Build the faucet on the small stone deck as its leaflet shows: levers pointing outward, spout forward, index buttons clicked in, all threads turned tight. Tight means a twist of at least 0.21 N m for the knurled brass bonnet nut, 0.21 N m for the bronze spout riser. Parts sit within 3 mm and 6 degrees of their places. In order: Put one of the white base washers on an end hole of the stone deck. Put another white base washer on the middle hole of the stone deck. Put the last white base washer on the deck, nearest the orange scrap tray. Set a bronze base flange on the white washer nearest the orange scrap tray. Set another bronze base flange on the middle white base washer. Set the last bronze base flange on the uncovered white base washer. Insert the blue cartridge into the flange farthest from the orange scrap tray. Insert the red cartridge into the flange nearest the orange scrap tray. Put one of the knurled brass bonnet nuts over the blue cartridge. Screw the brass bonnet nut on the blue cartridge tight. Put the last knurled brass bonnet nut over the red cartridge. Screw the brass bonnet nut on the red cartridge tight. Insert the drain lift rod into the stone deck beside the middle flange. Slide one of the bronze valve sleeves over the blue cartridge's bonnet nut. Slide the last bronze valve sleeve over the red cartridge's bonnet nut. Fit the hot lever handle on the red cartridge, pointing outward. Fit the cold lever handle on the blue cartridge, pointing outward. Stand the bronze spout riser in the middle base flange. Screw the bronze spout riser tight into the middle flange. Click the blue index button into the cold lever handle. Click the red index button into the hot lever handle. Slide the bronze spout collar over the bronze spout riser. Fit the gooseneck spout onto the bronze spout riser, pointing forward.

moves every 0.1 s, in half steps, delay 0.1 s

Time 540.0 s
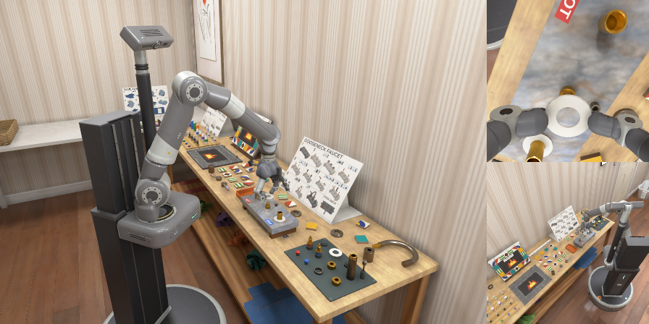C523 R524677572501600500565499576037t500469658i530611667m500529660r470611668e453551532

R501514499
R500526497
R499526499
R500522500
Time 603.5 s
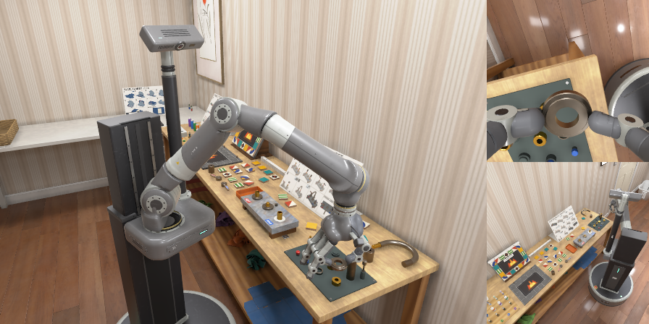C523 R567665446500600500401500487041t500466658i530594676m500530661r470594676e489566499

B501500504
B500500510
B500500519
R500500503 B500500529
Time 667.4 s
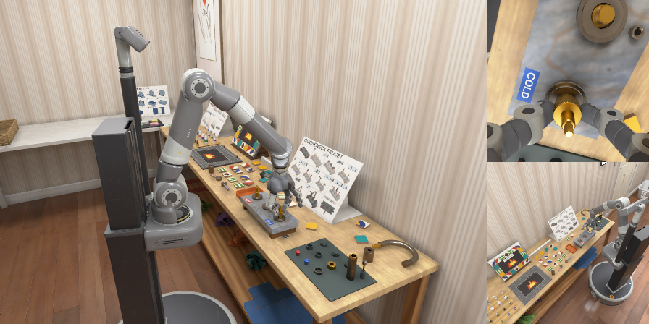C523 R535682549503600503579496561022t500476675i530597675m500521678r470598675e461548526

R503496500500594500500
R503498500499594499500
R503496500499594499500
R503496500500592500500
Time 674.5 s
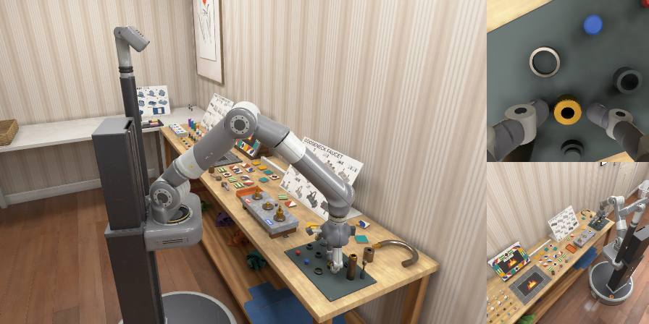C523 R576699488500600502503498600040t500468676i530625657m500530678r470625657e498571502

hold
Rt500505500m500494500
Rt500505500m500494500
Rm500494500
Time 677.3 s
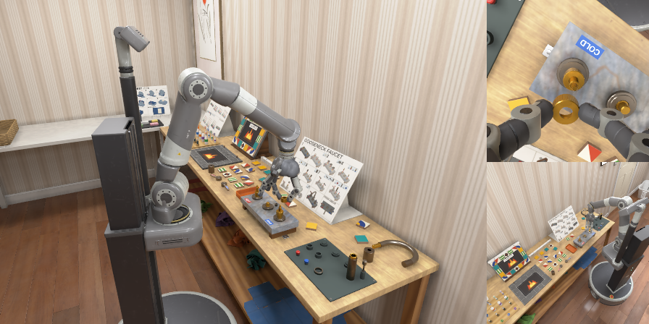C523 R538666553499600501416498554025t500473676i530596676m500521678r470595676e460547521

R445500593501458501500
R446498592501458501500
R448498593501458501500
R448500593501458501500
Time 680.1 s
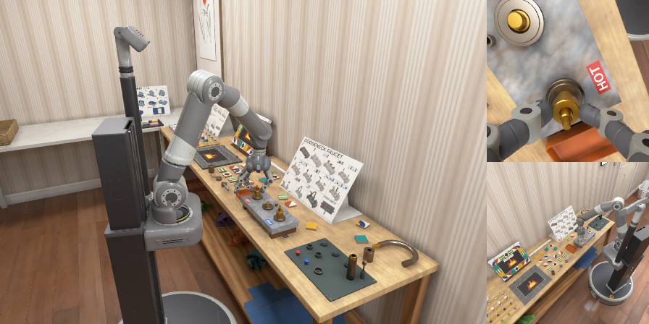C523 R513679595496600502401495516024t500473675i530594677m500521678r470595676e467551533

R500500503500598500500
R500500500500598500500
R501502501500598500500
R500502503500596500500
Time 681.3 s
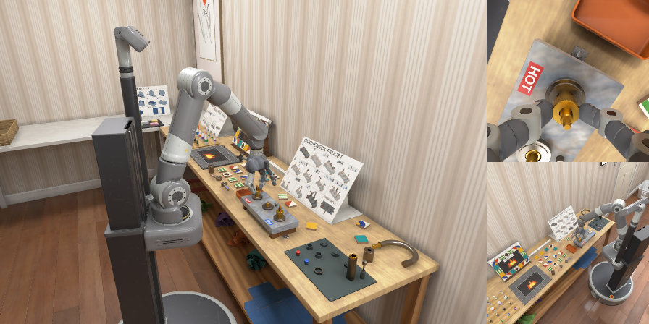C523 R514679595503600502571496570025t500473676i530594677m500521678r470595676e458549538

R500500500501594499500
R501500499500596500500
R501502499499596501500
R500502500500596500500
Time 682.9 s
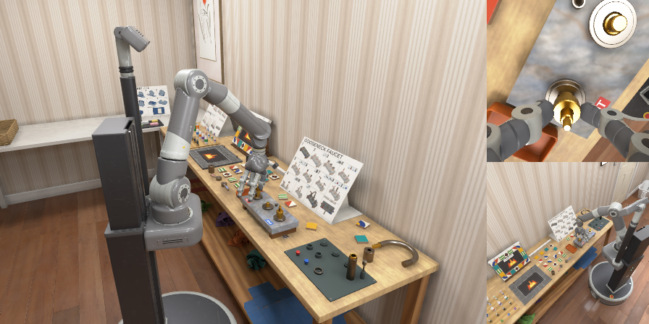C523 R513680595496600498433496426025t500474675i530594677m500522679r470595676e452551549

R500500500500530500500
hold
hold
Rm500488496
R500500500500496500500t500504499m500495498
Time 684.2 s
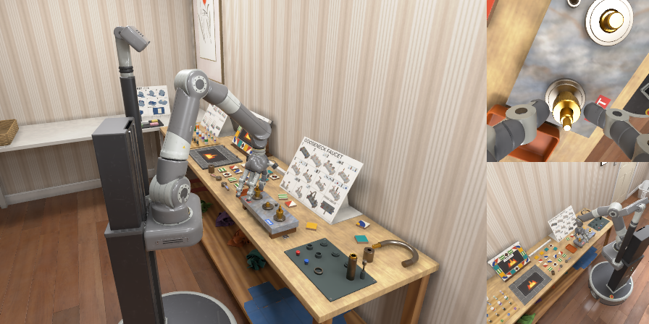C523 R513680595496600497441495419037t500468675i530603672m500528679r470604672e453551550

R500500500501394499500i500514489r500512491
R501500499501394499500i500512491m500500499r500508493
R501500499500394500500r500505496
R501502501500394500500
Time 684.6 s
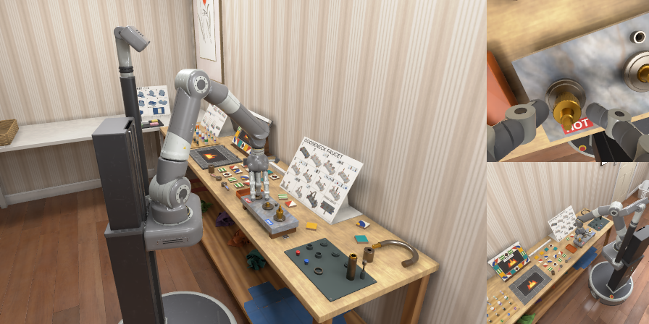C523 R514680595500600496516496401039t500468675i530621660m500530678r470622659e454550547

R500502500500396500500
R500500500500400500500
R500498500500402500500
R500500500500402500500
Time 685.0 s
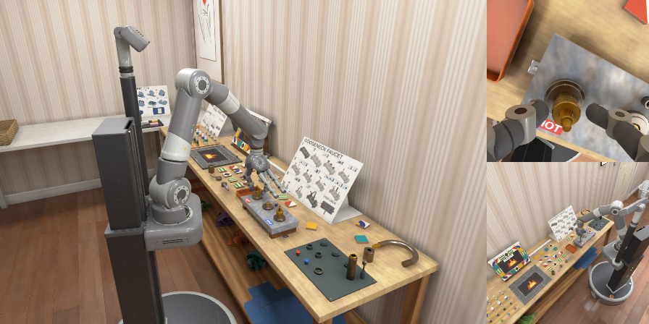C523 R514680595503600497582496443038t500468675i530624657m500529678r470625657e455550544

R500500500500404500500
R500500500500404500500
R500500500500404500500
R500500500500406500500
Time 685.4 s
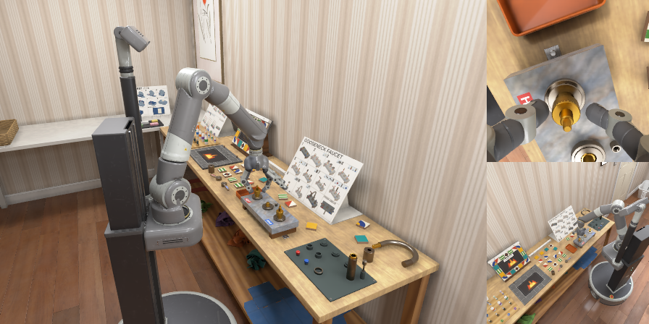C523 R514680595505600500599495515038t500468675i530624657m500529678r470625657e456549541

R500500500501408501500
R500500500501408501500
R500500500500410500500
R500502500500410500500
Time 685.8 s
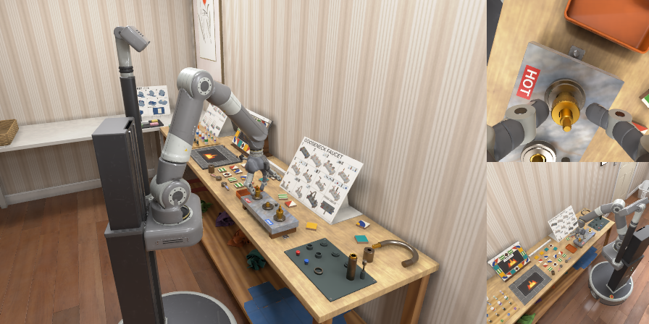C523 R514680595503600504564495577038t500468675i530624657m500529678r470625657e458549538

R500502500500408500500
R500500500500408500500
R499500499500408500500
R499500499500406500500
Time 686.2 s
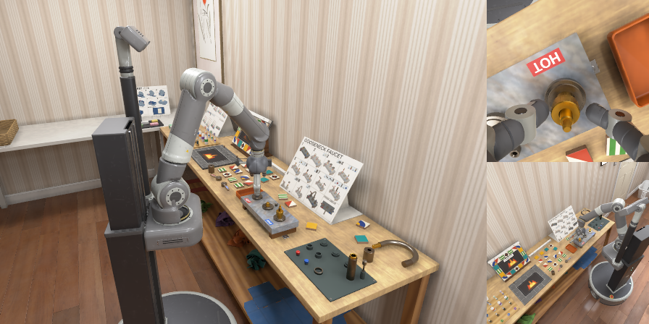C523 R514680595500600505499495600038t500468675i530624657m500529678r470625657e460549536

R500500500500404500500
R500500500499408501500
R501500499499420501500
R500500500500438500500
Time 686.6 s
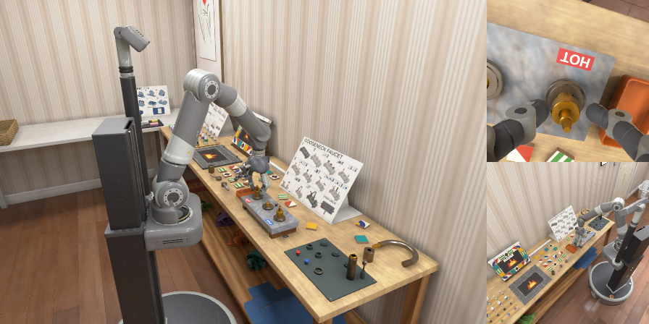C523 R513680595497600503433496574038t500468675i530624657m500529678r470625657e464550534

R500500500500466500500
R500500500500490500500
hold
hold
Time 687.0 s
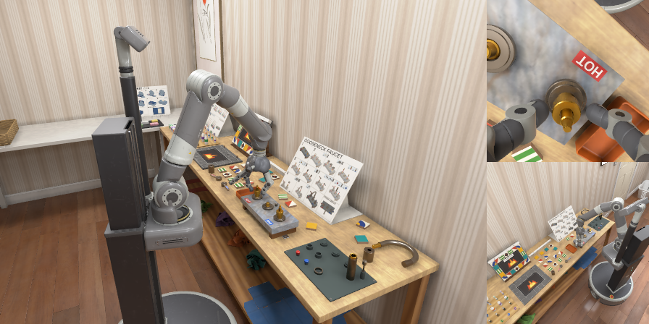C523 R513680595496600502414495550038t500468675i530624657m500529678r470625657e466551534

R500500500500502500500t500504500m500496500
R500500500500504500500
R500500500500506500500m500496500
R500500500500506500500t500504500m500496500
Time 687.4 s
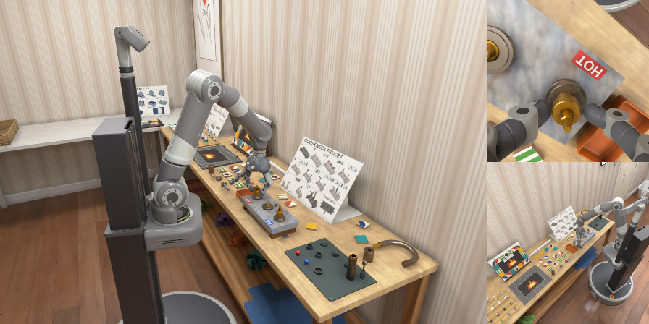C523 R513680595496600502415495552033t500471675i530624657m500526678r470625657e466551534

R500500500500510500500t500504500m500496500
R500500500500516500500t500499500m500496500
R499500499500534500500m500496500
R500500500500556500500t500499500m500501500
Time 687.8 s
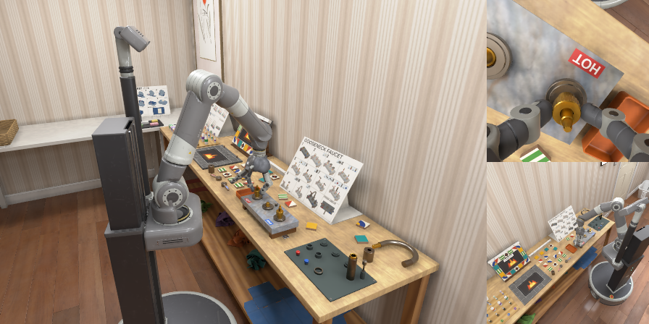C523 R513681595496600503421495561028t500472676i530624657m500523678r470625657e466551534

R500500500500578500500t500508498i500499501m500490497r500498501
R500500500500592500500t500515496i500495504m500480492r500495505
R500500500500596500500t500520493i500491507m500472488r500493506
R500498500500596500500i500492507r500492506
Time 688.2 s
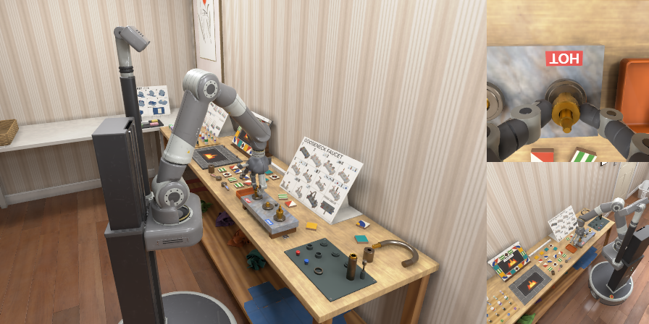C523 R514681595499600504472495596024t500473675i530621660m500520677r470622660e463550535

R500498500500594500500t500519493i500492506r500492506
R500498500500594500500i500492506r500492506
R500498500500594500500i500492505r500492505
R500498500500594500500i500492505r500492505
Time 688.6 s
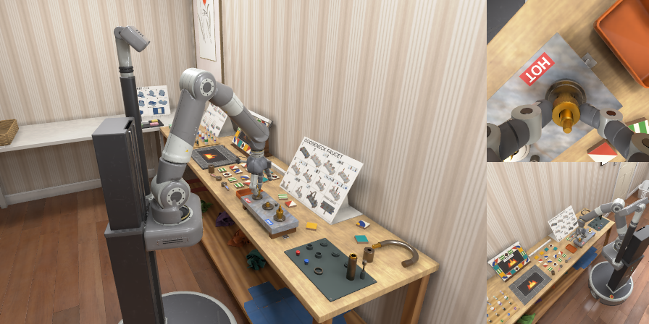C523 R514681595502600504543496590023t500474675i530611668m500520677r470612667e460549537

R500498500500594500500i500492505r500492505
R500498500499594499500i500492504r500492505
R500498500499594499500i500494503r500492504
R500498500500594500500
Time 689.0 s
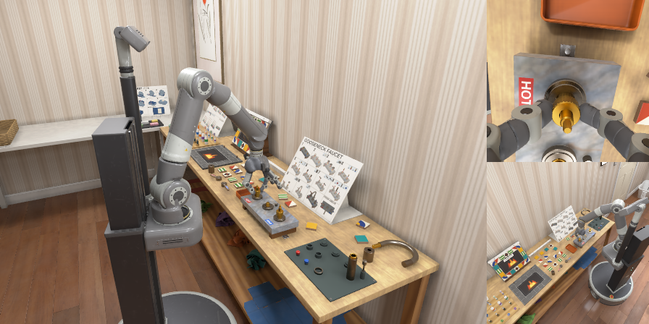C523 R514681595504600501592496539023t500474675i530601673m500520677r470602673e457549540

R500498500500594500500i500495502
R500498500500594500500r500496502
R499498501500596500500
R499498501500598500500
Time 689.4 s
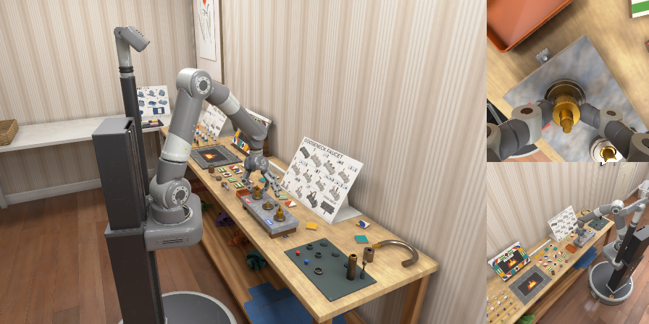C523 R514681595504600498594496467023t500474675i530596675m500520677r470597675e456549542

R499498501500598500500
R500498500499600499500
R500498500499604499500
R501498501500606500500
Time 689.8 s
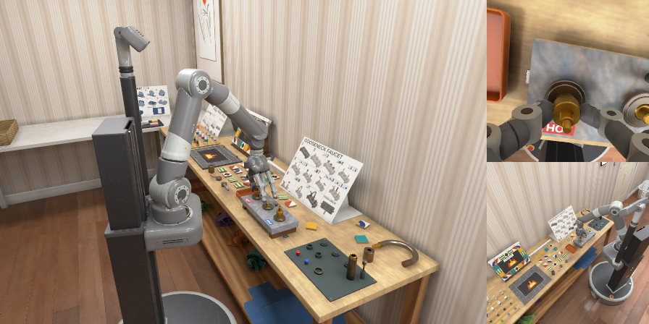C523 R514681595502600495545495411023t500474675i530596676m500520677r470595677e455550546

R501498501501606499500e491504519
R500498500500608500500
R499498501500604500500
R501498501500590500500
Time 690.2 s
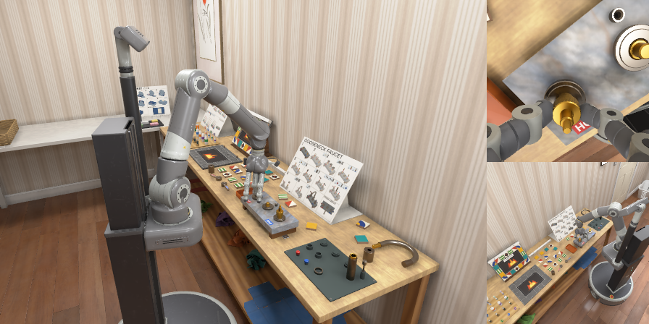C523 R513681595498600496465495407023t500474675i530596676m500520677r470595677e453551549

R501498501500568500500
R501498501500538500500
hold
hold
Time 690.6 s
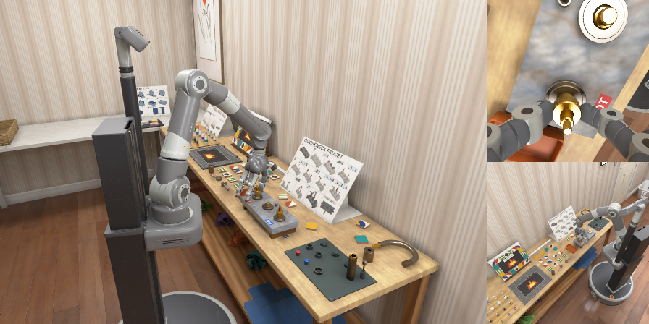C523 R513681595496600497429495430023t500474675i530596676m500521677r470595677e453551551

R500498500501496499500t500514496m500479492
R500498500501494499500t500505499m500493498
R500498500500494500500t500499500m500501500
R501498501500494500500t500498500m500502500
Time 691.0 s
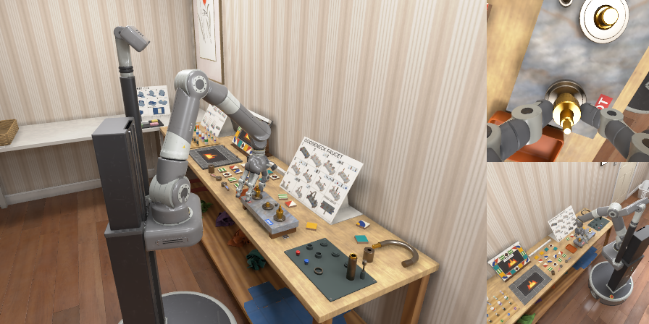C523 R513681595497600497431496428025t500474676i530596676m500521678r470595677e452551551

R500500500500490500500t500497500m500502500
R501500499500484500500t500496500m500503500
R501500499500464500500t500495500i500514493m500506500r500515492
R500500500500442500500t500498500i500517491m500505500r500520488
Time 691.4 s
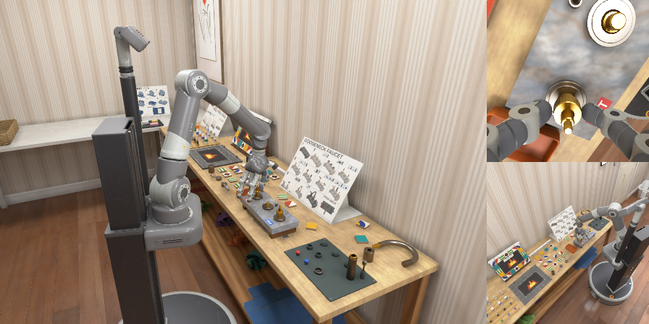C523 R514681595497600496439495421031t500470676i530596676m500525678r470595676e453551551

R499500499500418500500t500499500i500516490r500521487
R500500500500400500500i500514490r500516489
R500500500500394500500i500513490r500511491
R500500500500394500500i500510492r500507494
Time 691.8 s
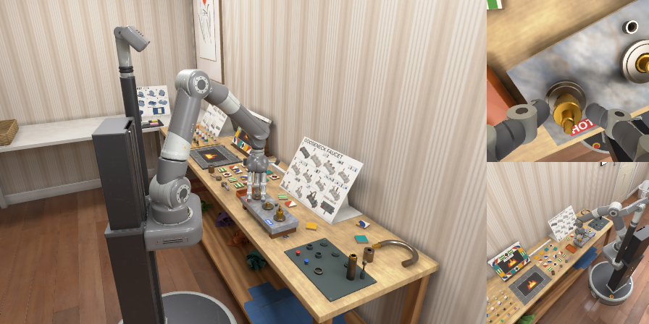C523 R514681595500600495501495400037t500469676i530616664m500529678r470620662e454551549

R500500500500396500500i500506495
R501500499500396500500r500505496
R500498500500398500500
R500498500500400500500
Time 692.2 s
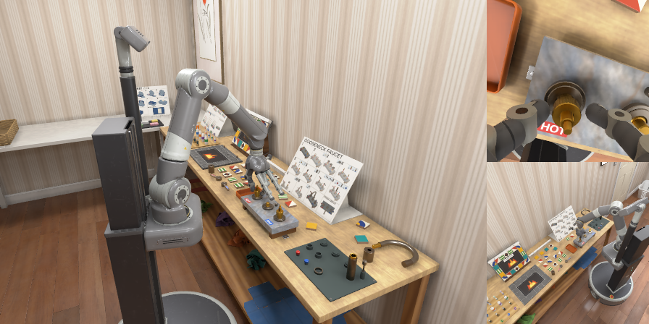C523 R514681595504600497573495432038t500469676i530625657m500529678r470622659e455550545

R500500500500402500500
R500500500501406501500
R500500500501406501500
R500500500500406500500
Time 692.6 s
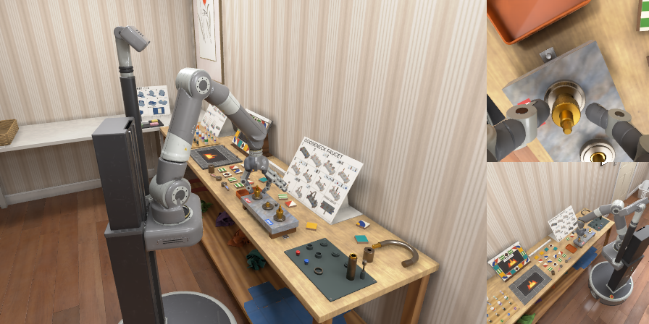C523 R514681595505600500600495500038t500469676i530625657m500529678r470625657e456549542

R500500500500406500500
R500500500500406500500
R500500500500408500500
R500500500500408500500
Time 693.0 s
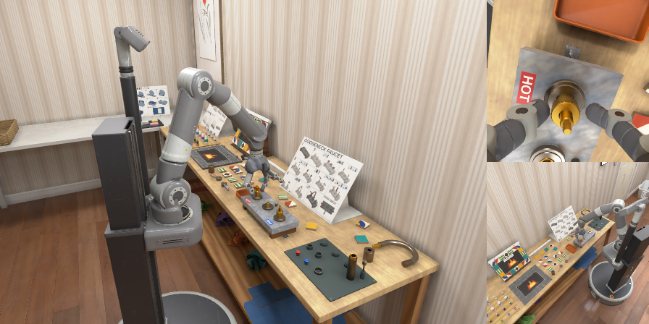C523 R514681595504600503574495567038t500469676i530625657m500529678r470625657e457549539

R500500500500406500500
R499500499500406500500
R499500499500406500500
R500500500500406500500
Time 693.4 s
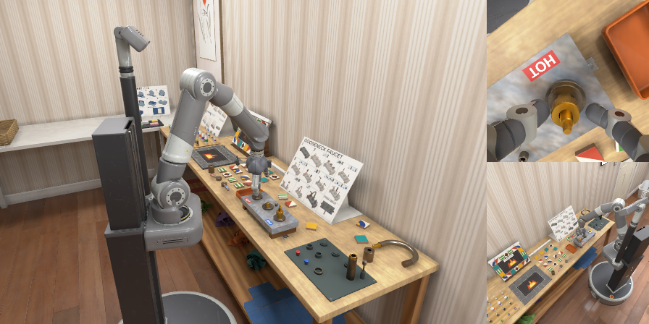C523 R513681595501600505511495599038t500469676i530625657m500529678r470625657e460549537

R500500500499406501500
R500498500499404501500
R500498500500404500500
R501500499500416500500
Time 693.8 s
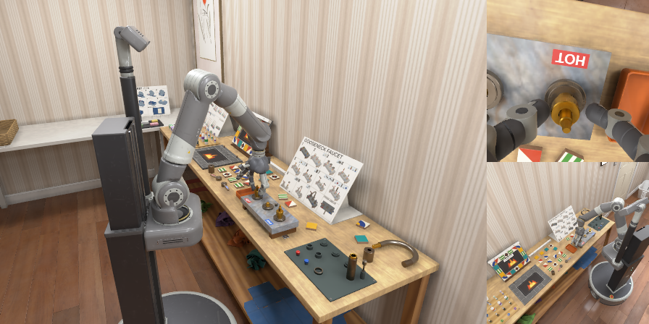C523 R513681595497600504441495581038t500469676i530625657m500529678r470625657e464550535

R501502499500434500500
R500500500500464500500
R500498500500490500500
hold
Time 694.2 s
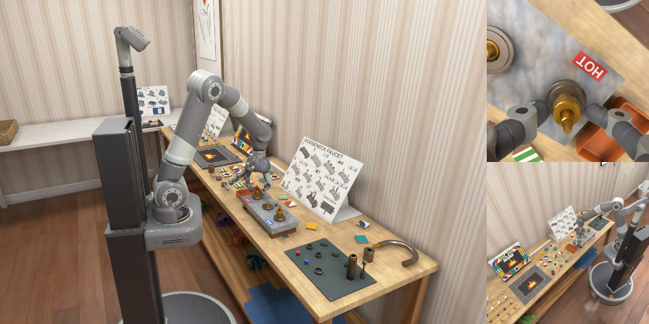C523 R513681595496600502414495551038t500469676i530625657m500529678r470625657e466551534

R500500500
Rt500504500m500495500
R500500500500502500500t500505500
R500500500500504500500m500495500
R500500500500506500500t500505500m500495500
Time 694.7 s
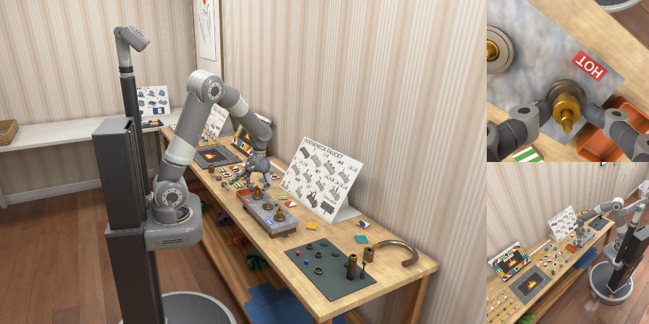C523 R513681595496600502414495552031t500472676i530625657m500526678r470625657e466551534

R500500500500506500500t500499500m500495500
R500500500500508500500t500499500m500495500
R500500500500514500500t500505499i500499501m500494498r500499501
R500500500500534500500t500513496i500496504m500484493r500495504
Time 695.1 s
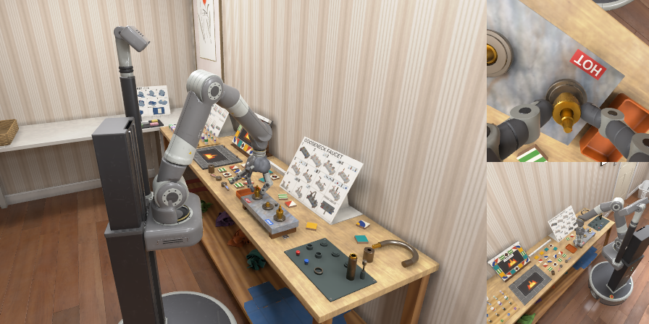C523 R513681595496600502418495557028t500471676i530625657m500522679r470625657e466551534

R500500500500558500500t500520493i500493506m500474488r500493506
R500500500500578500500t500520493i500491507m500473488r500493506
R500498500500592500500t500520493i500490508m500473488r500492506
R500498500501596499500i500493505r500492506
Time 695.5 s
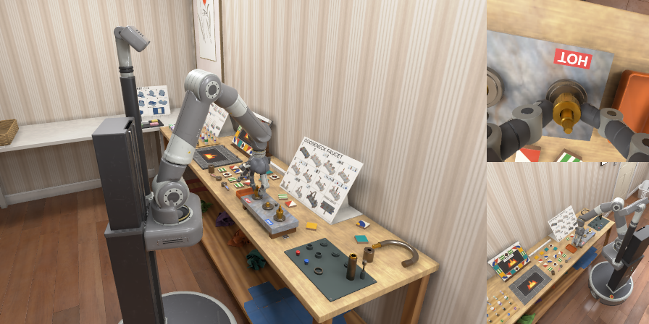C523 R514681595498600504454496589023t500474676i530614666m500521677r470618662e464550535

R499498501501596499500i500497502r500492506
R499498501500594500500i500498501r500492505
R499498501500594500500i500497502r500492505
R499498501500594500500i500496503r500493504
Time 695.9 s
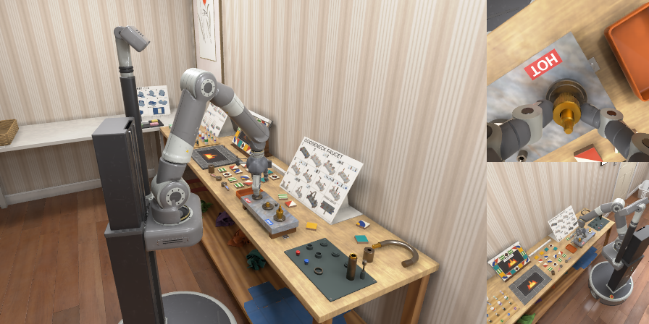C523 R514681595501600504526496596023t500474676i530609670m500521677r470608670e460549537

R499498501500594500500i500496503r500493504
R501498501500594500500i500498501r500494503
R501498501500594500500i500502499r500495503
R500498503501594499500r500496502
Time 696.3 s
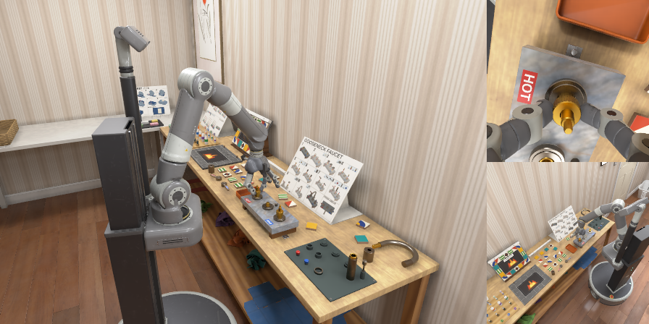C523 R514681595504600502584496555023t500474676i530604673m500521677r470600674e458549539

R500498503501594499500
R501498501500594500500
R501498501500594500500
R501498501500596500500r500498500
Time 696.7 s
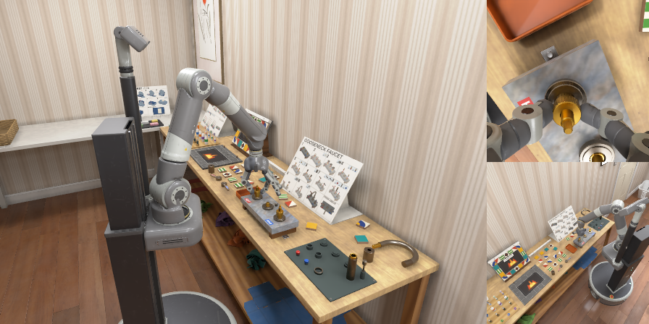C523 R514681595504600499599496485023t500474676i530606672m500521677r470597675e456549542

R501498501500598500500
R501498501500598500500r500498501
R501498501499600499500
R501498501499602499500e491504522
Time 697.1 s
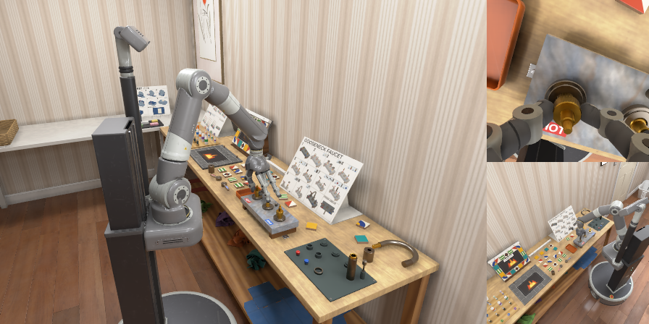C523 R513681595502600496561496421023t500475676i530606671m500521677r470595676e455550545

R501498501500606500500
R501498501500608500500
R501498501500608500500
R500498500500604500500
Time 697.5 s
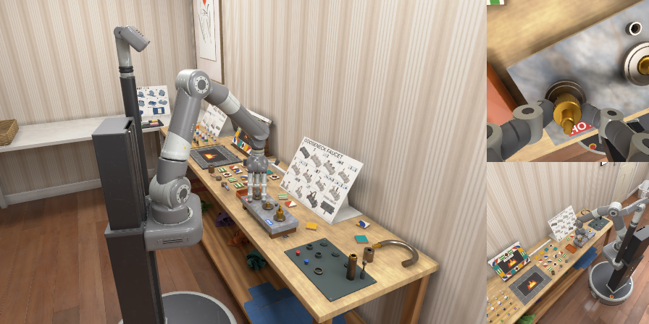C523 R513681595499600495484495401023t500475676i530606671m500521678r470595677e454551549

R501498499499588499500
R501498499499568499500
R501498499500538500500
hold
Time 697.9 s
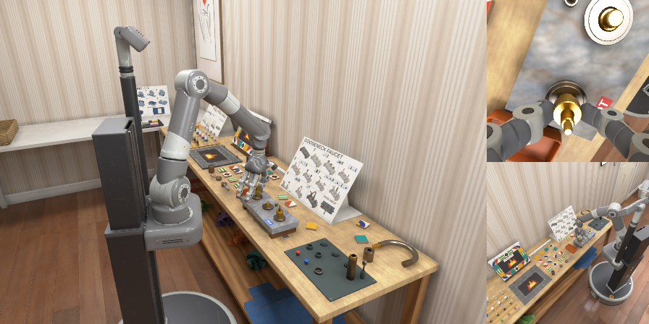C523 R513681595497600496431495428023t500475676i530606671m500521678r470595677e453551551

R501498499500502500500
hold
hold
R500498500500496500500t500514495i500501499m500479492
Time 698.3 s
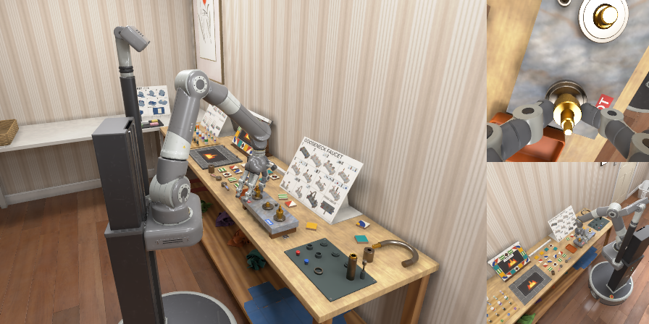C523 R513681595497600497429495430023t500475676i530606671m500521678r470595677e453551551

R500498500500494500500t500505499m500492498
R501498499500496500500t500499500i500501500m500501500
R501498499500494500500t500498500m500502500
R500500500500490500500t500497500m500503500
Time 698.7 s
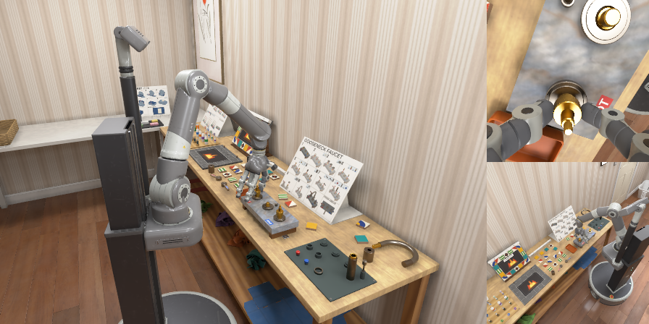C523 R513681595497600497431495427026t500474676i530604673m500523678r470595677e453551551

R500500500500486500500t500496499m500503499
R499500499500466500500t500495500i500510494m500506500r500515492
R499500499500442500500t500497500i500514490m500504500r500522487
R500500500500418500500r500522486
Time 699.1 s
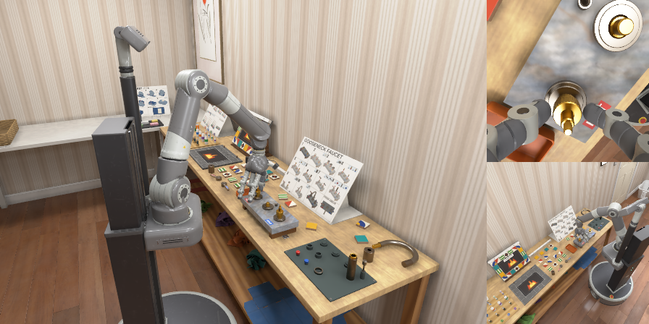C523 R513681595497600496448495415035t500469676i530610669m500528678r470602673e453551551

R500500500500400500500i500510492m500501500r500514490
R500498500500394500500i500506495r500510492
R500498500500394500500i500505496
R500500500500394500500r500504496
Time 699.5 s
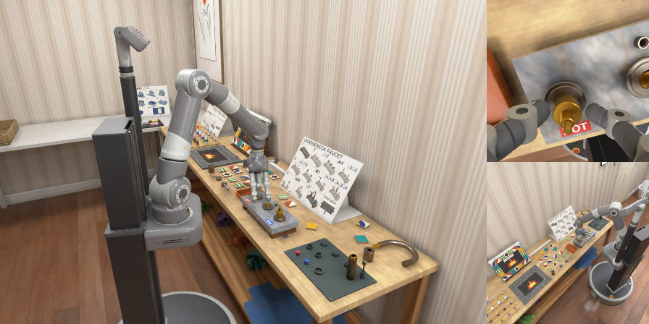C523 R514681595501600495521495402037t500469676i530622659m500529678r470621660e454550548

R500500500500396500500r500502498
R500500500501400501500
R500500500501402501500
R500500500500402500500
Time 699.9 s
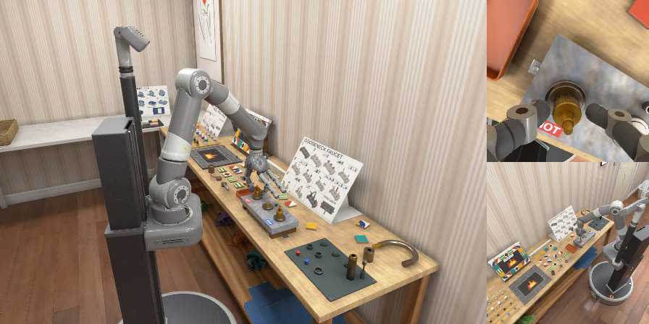C523 R514681595504600498585495447037t500469676i530624657m500529678r470624657e455550544

R500500500500402500500
R500500500500404500500
R500500500500406500500
R500498500500406500500
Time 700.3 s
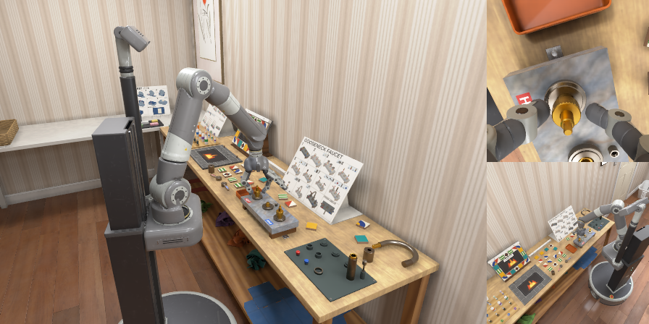C523 R514681595505600501598495519037t500469676i530624657m500529678r470624657e456549541

R500498500500406500500
R500500500500406500500
R500500500500406500500
R500500500500408500500
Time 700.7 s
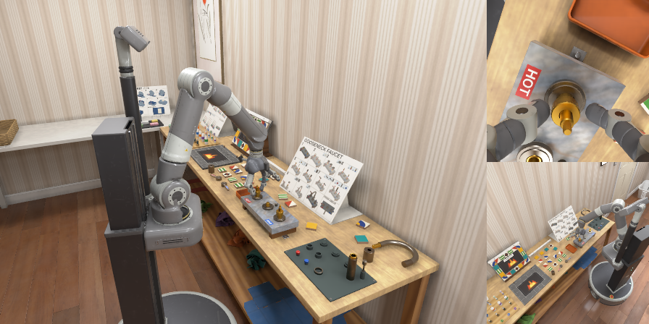C523 R514681595503600504560495580037t500469676i530624657m500529678r470624657e458549538

R500500500499408501500
R500500500499406501500
R501500499500406500500
R501500499500404500500
